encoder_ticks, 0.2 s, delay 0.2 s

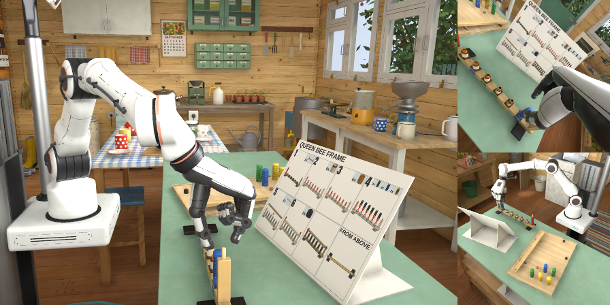R joints 62 36 67 13 87 -116, 486 -517 134, 1 0 -100, 95 31 1, 22, tips 21 36 176, 21 97 178, 9 62 98, -14 58 87, -31 56 79. Torso joints 397. Base. Camera 386 -1229 486, 15 96 -23, 99 -15 1
2757,2453,2815,2196,3043,724,22,21,36,176,21,97,178,9,62,98,-14,58,87,-31,56,79,397,0,0,2048

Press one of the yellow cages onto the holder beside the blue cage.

2681,2347,2940,2226,2966,803,22,21,36,176,21,96,178,9,62,104,-14,58,92,-30,57,83,397,0,0,2048
